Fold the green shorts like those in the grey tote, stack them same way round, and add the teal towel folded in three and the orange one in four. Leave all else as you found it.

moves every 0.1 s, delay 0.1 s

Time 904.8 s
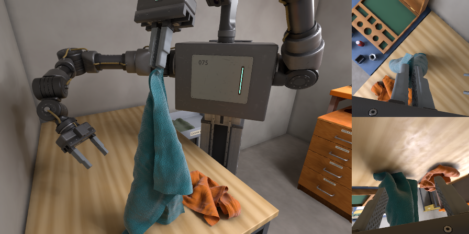C522 R436596387566571475535500594070e390527466 L491514347485591461414507550007e564452383

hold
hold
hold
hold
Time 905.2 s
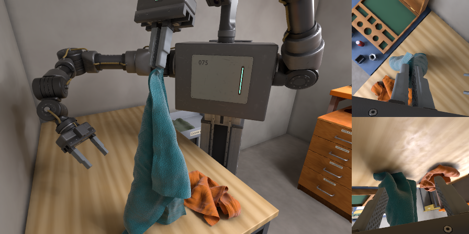C522 R436596387566571475535500594070e390527466 L491514347485591461414507550007e564452383

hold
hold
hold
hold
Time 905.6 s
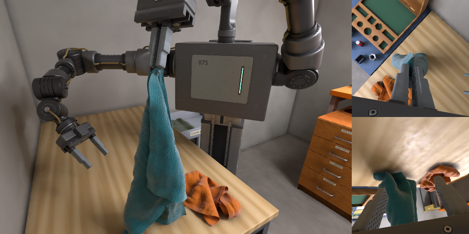C522 R436596387566571475535500594070e390527466 L491514347485591461414507550007e564452383

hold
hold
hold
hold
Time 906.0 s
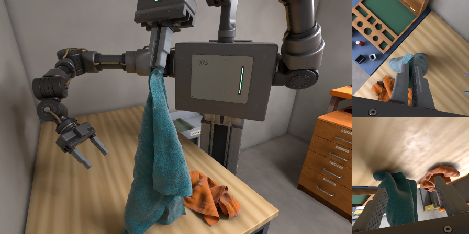C522 R436596387566571475535500594070e390527466 L491514347485591461414507550007e564452383

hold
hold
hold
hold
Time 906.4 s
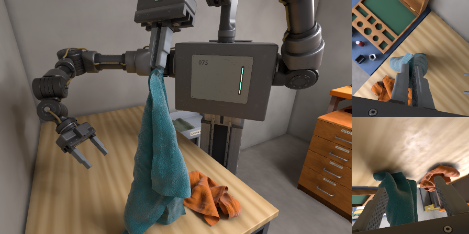C522 R436596387566571475535500594070e390527466 L491514347485591461414507550007e564452383

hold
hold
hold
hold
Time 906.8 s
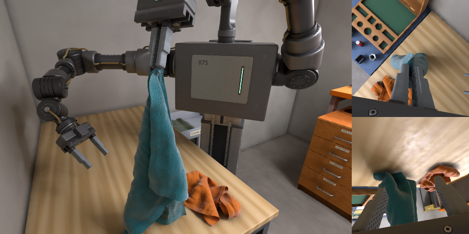C522 R436596387566571475535500594070e390527466 L491514347485591461414507550007e564452383

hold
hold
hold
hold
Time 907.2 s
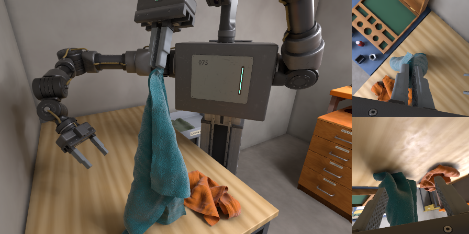C522 R436596387566571475535500594070e390527466 L491514347485591461414507550007e564452383

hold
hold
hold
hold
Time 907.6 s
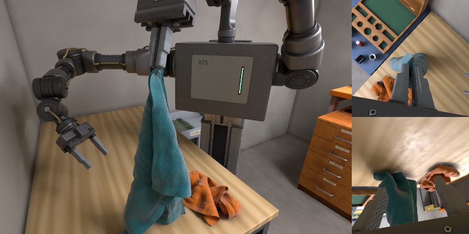C522 R436596387566571475535500594070e390527466 L491514347485591461414507550007e564452383

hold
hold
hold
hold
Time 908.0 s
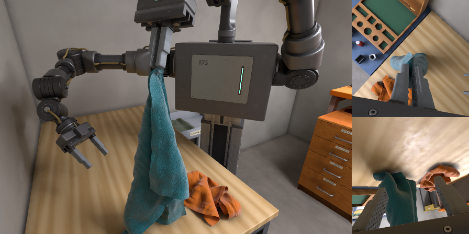C522 R436596387566571475535500594070e390527466 L491514347485591461414507550007e564452383

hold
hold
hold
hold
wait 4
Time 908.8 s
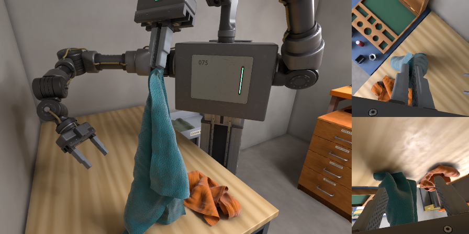C522 R436596387566571475535500594070e390527466 L491514347485591461414507550007e564452383

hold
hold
B500500499
B500500492
B500500477
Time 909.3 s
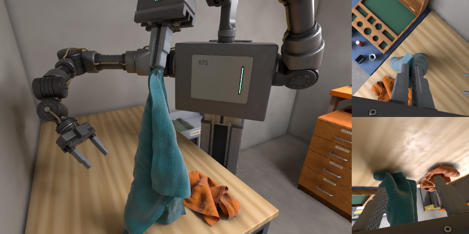C522 R435596388566571475536500593070e390527467 L490514347484591461414507551007e563452383

R499500501 B501500459
R498500503500501500500 L498500502 B501500444
B500500434
L498500502 B500500431
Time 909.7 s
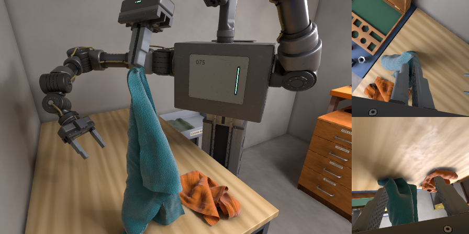C522 R425597406561571465550500586070e393527492 L473514358479591464423507563006e552452383

B501500435
L502499500500500500495 B501500443
B501500454
B501500470
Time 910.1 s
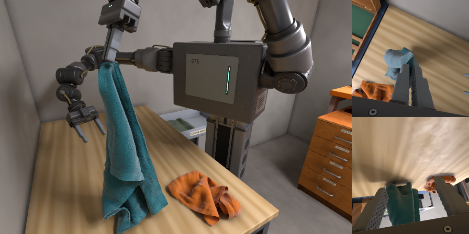C522 R418596429554571455564500577070e401527519 L457514373473591468435507575004e538452384

R501500499 L501499499 B500500487
R501500498 B492500488
L503500498 B480501476
L503499503 B466501461
